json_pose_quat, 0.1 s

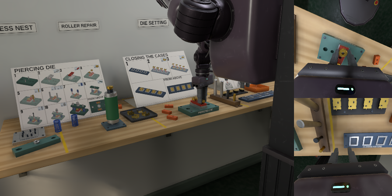R 405 -361 92, 0 0 -100, 7 -100 0, 30. L 399 -69 63, 0 0 -100, -29 96 0, 26. Base. Camera -466 633 399, 87 -41 -28, -44 -90 -5
{"right": {"position": [0.405, -0.361, 0.092], "rotation": [0.002, -0.999, -0.034, 0.000], "gripper": 0.030}, "left": {"position": [0.399, -0.069, 0.063], "rotation": [0.001, -0.148, 0.989, 0.002], "gripper": 0.026}, "base": [0.000, 0.000, 0.000]}

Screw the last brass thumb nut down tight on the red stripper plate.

{"right": {"position": [0.405, -0.361, 0.091]}, "left": {"position": [0.400, -0.069, 0.063], "rotation": [0.001, -0.149, 0.989, 0.003], "gripper": 0.036}}
